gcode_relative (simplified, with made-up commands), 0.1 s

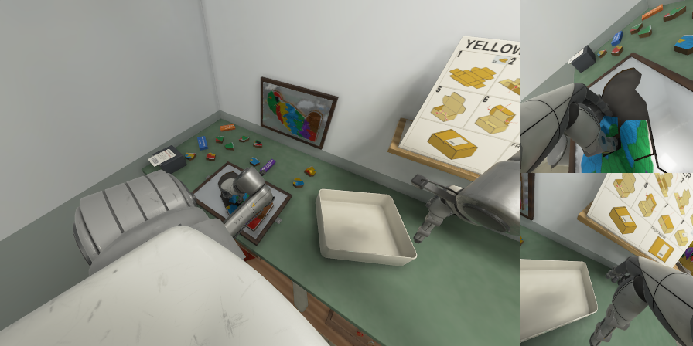R 561 -24 305, 0 0 -100, 100 0 0, 104, tips 9 -10 133, 25 112 135, 7 113 135, -11 113 131. L 333 511 28, 0 0 -100, 28 -96 0, 39, tips 14 -22 134, 26 -76 136, 7 -77 135, -11 -46 62. Base. Head 50 47. Camera 106 62 719, 44 52 -73, 77 -64 0

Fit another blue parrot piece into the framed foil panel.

T2 G91 G1 X0.0 Y0.0 Z0.0 A0.0 B0.0 C0.0 S39.2
